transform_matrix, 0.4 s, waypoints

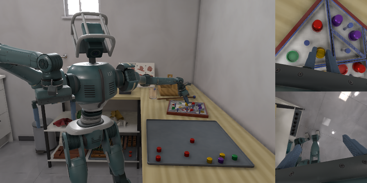R 383 -291 291, 0 0 -100, 0 -100 0, 110. L 5 853 52, 16 39 -91, 93 -37 0, 24. Base. Camera 1091 -431 583, -79 55 -26, 57 82 1
right matrix: 1.000 0.000 0.000 0.383 0.000 -1.000 0.000 -0.291 0.000 0.000 -1.000 0.291; gripper: 0.110
left matrix: 0.333 0.930 0.155 0.005 0.843 -0.367 0.394 0.853 0.423 0.000 -0.906 0.052; gripper: 0.024
base: 0.000 0.000 0.000

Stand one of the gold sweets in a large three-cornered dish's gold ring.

right matrix: 1.000 0.000 0.000 0.382 0.000 -1.000 0.000 -0.291 0.000 0.000 -1.000 0.291
left matrix: 0.332 0.930 0.155 0.006 0.843 -0.367 0.394 0.854 0.423 0.000 -0.906 0.043; gripper: 0.023
